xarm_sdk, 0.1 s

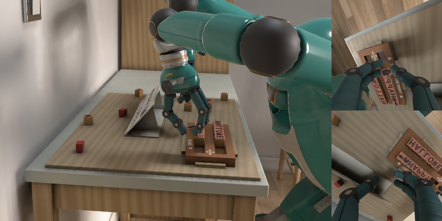R 427 16 111, 1 2 -100, -51 86 1, 31, tips 0 -25 146, 12 23 146, -12 23 147. L 418 188 79, -26 4 -96, 84 -48 -25, 18, tips 0 18 146, 12 -16 146, -12 -18 147. Base. Camera 559 1097 382, -9 -96 -28, -100 8 3
right.set_servo_cartesian([426.6, 15.7, 111.5, 179.3, 1.2, -149.2])
right.set_gripper_position(207)
right.move_thumb(0.0, -24.7, 145.9)
right.move_index(11.5, 23.2, 146.3)
right.move_middle(-11.5, 23.1, 146.6)
left.set_servo_cartesian([417.9, 187.8, 79.1, -165.4, 5.0, 61.7])
left.set_gripper_position(120)
left.move_thumb(0.0, 18.0, 145.7)
left.move_index(11.5, -16.1, 146.2)
left.move_middle(-11.5, -17.7, 147.1)
base.move(0.0, 0.0, 0.0)

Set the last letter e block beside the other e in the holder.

right.set_servo_cartesian([440.7, -38.9, 123.5, 179.4, 0.7, -161.2])
right.set_gripper_position(209)
right.move_thumb(0.0, -24.8, 145.9)
right.move_index(11.5, 23.3, 146.2)
right.move_middle(-11.5, 23.5, 146.7)
left.set_servo_cartesian([401.0, 185.8, 77.2, -163.2, 5.2, 63.9])
left.set_gripper_position(22)
left.move_thumb(0.0, 14.6, 144.7)
left.move_index(11.5, -16.0, 146.2)
left.move_middle(-11.5, -12.0, 145.4)
base.move(0.0, 0.1, 0.0)
